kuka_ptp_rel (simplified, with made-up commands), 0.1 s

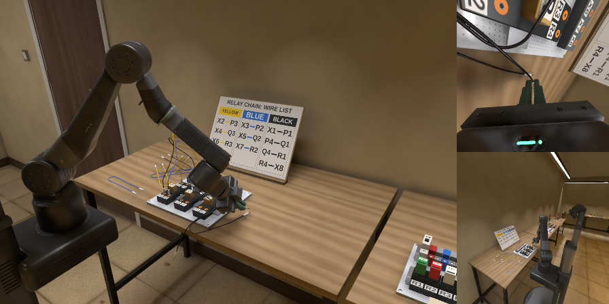R joints 57 50 85 67 32 138, 445 -437 48, 66 -11 -75, 72 37 58, 5. Torso joints 473. Base. Camera -372 -1022 677, 73 56 -39, 59 -80 -5

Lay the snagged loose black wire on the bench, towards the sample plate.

GRIP(0.0)
